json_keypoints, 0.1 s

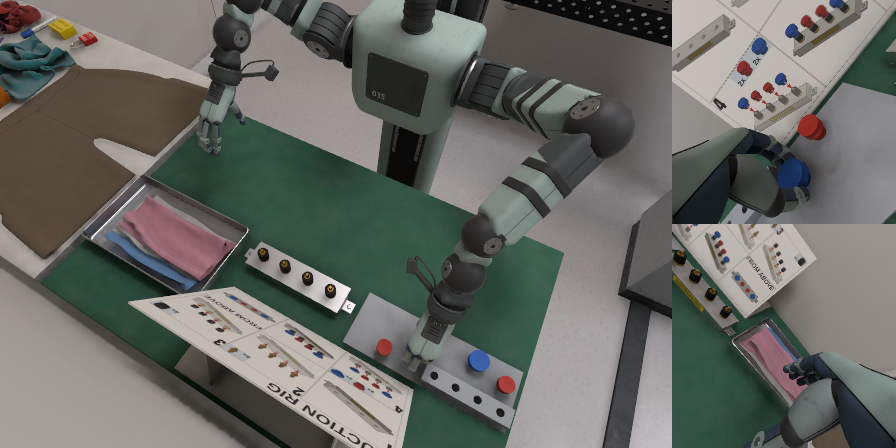R 430 -247 176, -1 0 -100, 100 1 -1, 81, tips 12 -11 103, 18 88 105, 4 90 105, -11 90 102. L 590 295 30, 0 1 -100, -100 -2 0, 28, tips 12 -18 105, 20 -59 106, 5 -59 105, -8 -35 51. Base. Camera 832 267 802, -45 -27 -85, -51 86 -1
{"right": {"points": [431.4, -247.0, 296.2, 379.8, -247.3, 176.7, 480.4, -246.1, 175.7], "thumb": [12.2, -10.6, 102.9], "index": [17.8, 88.1, 104.6], "middle": [3.6, 89.7, 105.2], "ring": [-10.7, 90.2, 102.2]}, "left": {"points": [590.0, 293.6, 149.8, 565.9, 294.7, 29.8, 614.3, 295.6, 29.8], "thumb": [12.5, -18.3, 104.6], "index": [20.0, -59.2, 105.5], "middle": [5.3, -59.5, 105.3], "ring": [-8.4, -34.5, 51.4]}, "base": [0.0, 0.0, 0.000]}

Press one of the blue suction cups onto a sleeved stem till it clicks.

{"right": {"points": [431.3, -247.0, 296.2, 379.8, -247.2, 176.7, 480.4, -246.0, 175.7], "thumb": [12.2, -10.7, 102.9], "index": [17.9, 89.4, 103.8], "middle": [3.8, 89.3, 104.9], "ring": [-10.6, 90.1, 102.3]}, "left": {"points": [590.2, 294.1, 159.0, 573.9, 295.2, 38.9, 606.8, 295.8, 39.0], "thumb": [13.5, -25.3, 103.6], "index": [19.6, -54.3, 105.0], "middle": [5.3, -55.6, 104.2], "ring": [-8.3, -34.1, 49.5]}, "base": [-0.1, -0.3, 0.000]}
